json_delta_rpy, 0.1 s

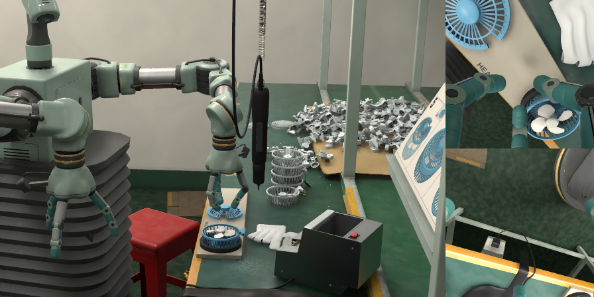R 295 -426 172, 0 0 -100, 0 100 0, 142, tips 0 -82 147, 71 41 147, -71 41 147. L 497 36 85, 1 0 -100, 100 9 0, 35, tips 0 26 147, 23 -13 146, -22 -13 146. Base. Camera 905 -1697 786, -22 93 -30, 97 23 1

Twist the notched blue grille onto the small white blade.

{"left": {"position": {"x": -1.6, "y": 8.2, "z": -0.3}, "rotation": {"roll": 0.0, "pitch": 0.0, "yaw": -7.0}}}
